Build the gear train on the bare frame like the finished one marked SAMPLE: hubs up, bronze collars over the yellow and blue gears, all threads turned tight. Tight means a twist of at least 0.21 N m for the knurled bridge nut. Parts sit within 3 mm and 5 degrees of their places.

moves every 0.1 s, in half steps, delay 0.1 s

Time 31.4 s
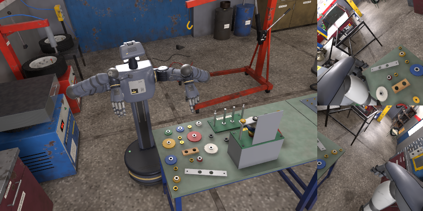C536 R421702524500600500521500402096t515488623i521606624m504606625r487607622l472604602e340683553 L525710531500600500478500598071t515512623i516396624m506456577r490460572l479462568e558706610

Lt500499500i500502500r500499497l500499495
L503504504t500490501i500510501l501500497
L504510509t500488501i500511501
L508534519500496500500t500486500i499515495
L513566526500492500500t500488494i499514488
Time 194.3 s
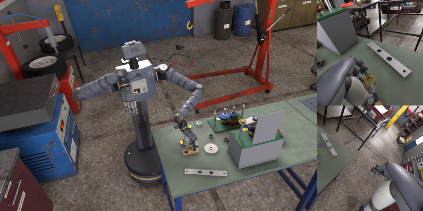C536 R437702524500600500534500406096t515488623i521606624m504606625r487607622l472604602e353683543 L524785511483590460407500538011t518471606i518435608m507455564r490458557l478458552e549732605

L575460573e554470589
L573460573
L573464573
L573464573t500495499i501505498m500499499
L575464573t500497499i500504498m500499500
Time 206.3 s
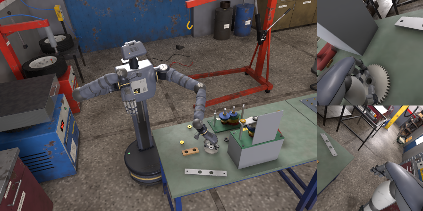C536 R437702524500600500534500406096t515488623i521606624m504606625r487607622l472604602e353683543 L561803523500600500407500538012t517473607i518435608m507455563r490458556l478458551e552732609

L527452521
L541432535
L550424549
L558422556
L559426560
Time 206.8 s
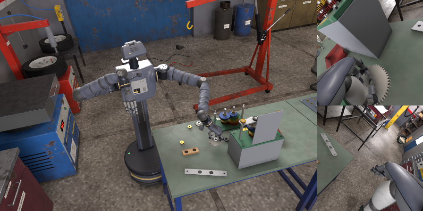C536 R437702524500600500534500406096t515488623i521606624m504606625r487607622l472604602e353683543 L571789532500600500407500538012t517473608i518436609m507455563r490458556l478458551e558725619

L556430567e529466574
L552430569e524464573
L547432574
L544436579502502500500
L542440581
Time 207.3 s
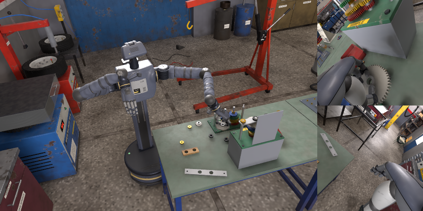C536 R438702524500600500534500406096t515488623i521606624m504606625r487607622l472604602e353683543 L586772551500600500408500538012t517473608i518436609m507455563r490458556l478458551e566717639

L539442584
L532446590
L528452592
L522470592
L516486582
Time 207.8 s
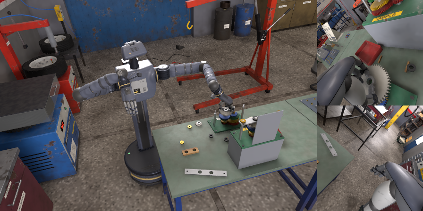C536 R438702524500600500534500406096t515488623i521606624m504606625r487607622l472604602e353683543 L595759574500600500408500539012t517473608i518436609m507455563r490458556l478458551e566714663

L508506553
L503516524
L499512506
hold
hold
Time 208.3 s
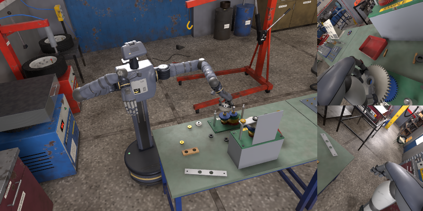C536 R438702524500600500534500406096t515488623i521606624m504606625r487607622l472604602e353683543 L597761584500600501408500539012t517473608i518436609m507455563r490458556l478458551e564714675

hold
hold
hold
hold
L498494498
hold
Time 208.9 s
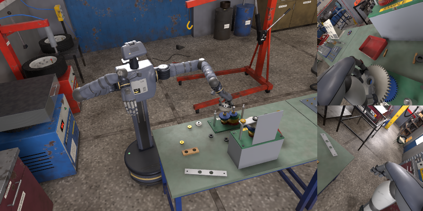C536 R438702524500600500534500406096t515488623i521606624m504606625r487607622l472604602e353683543 L597761584500600501408500539012t517473608i518436609m507455563r490458556l478458551e564714675

hold
hold
L498498500
L498502500498500500500
L498504500496500501500
L498504502
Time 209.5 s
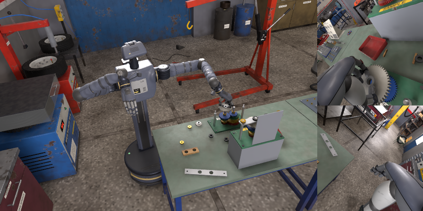C536 R438702524500600500534500406096t515488623i521606624m504606625r487607622l472604602e353683543 L597761584500600500408500539012t517473608i518436609m507455563r490458556l478458551e564714675

L498506502
L498506500
L500506500
L498508500
L498508500
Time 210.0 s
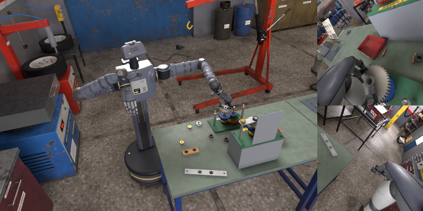C536 R438702524500600500534500406096t515488623i521606624m504606625r487607622l472604602e353683543 L597764584500600499408500539012t517473608i518436609m507455563r490458556l478458551e564714675

L498506500
L498506500
L498506500
L498506500
L498506502
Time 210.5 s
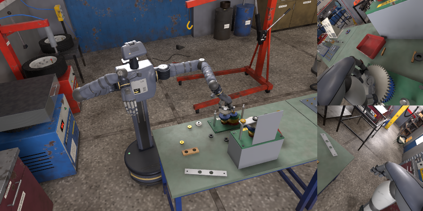C536 R438702524500600500534500406096t515488623i521606624m504606625r487607622l472604602e353683543 L597767584500600499408500539012t517473608i518436609m507455563r490458556l478458551e564714675

L498506502
L498506500
L498506500
L498506500
L498506500
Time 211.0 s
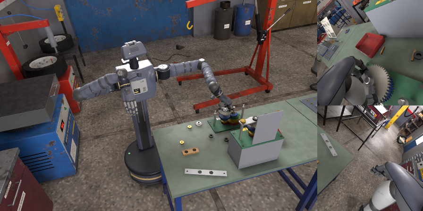C536 R438702524500600500534500406096t515488623i521606624m504606625r487607622l472604602e353683543 L597770584500600499408500539012t517473608i518436609m507455563r490458556l478458551e564714675

L498506500t504475485i505523484
L498506500
L498504500
L498504500
hold
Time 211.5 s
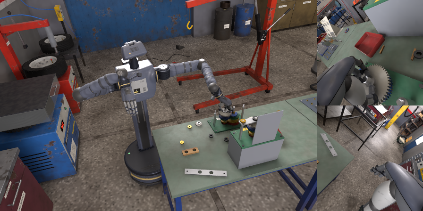C536 R438702524500600500534500406096t515488623i521606624m504606625r487607622l472604602e353683543 L597773584500600499408500538012t517473608i518436609m507455562r490458556l478458551e564715675

hold
L498504500t502480490i504518489m500500501
L498502500t500493497i501507497
L498500500t500501500i500499500m500500501
Lt500502500i500498500
Lt500504501i500496500
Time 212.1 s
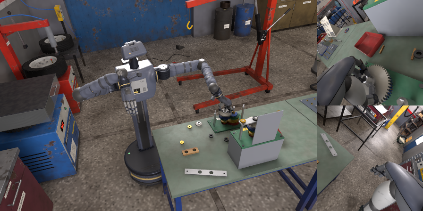C536 R438702524500600500534500406096t515488623i521606624m504606625r487607622l472604602e353683543 L597773584499600499408500539014t518474608i517435609m506454561r490458556l478458551e564715675

L498498498t500505501i500496500
L498490498t499506499i499493499m500502505r500500503l500501501
L498476500t499502498i499496499m500502509r500501504l501502505
L491454508m500501510r500502507l500501504
L481442518500500502500r500501504l500501503
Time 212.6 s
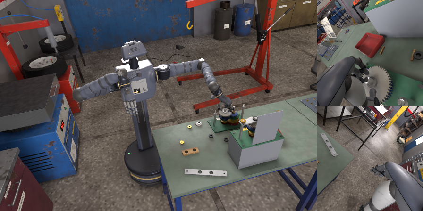C536 R437702524500600500534500406096t515488623i521606624m504606625r487607622l472604602e353683543 L596769584500600499408500539022t517480607i517428608m506457568r490458559l479460554e564714675

L457460539495506505500m500500504r500500503l500500502
L435490553489512508500r500500502
Re498500500 L422520552486516511500r500500502l500500502e463502585
L418540540482520514500r500500502
L421552525480522514500r500500502l500500502
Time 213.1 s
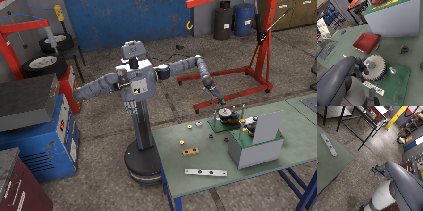C536 R437702524500600500534500406096t515488623i521606624m504606625r487607622l472604602e353683543 L581765595493599491412498547022t517479607i517428608m506457574r490459564l478460557e558713690

L423560515481524516500
L425564502479524516500r500501501l501500501
L427568492478524514500
Re498500500 L431570483480522514500l501501501e503508495
Re498500500 L437570478482518514500e514516479
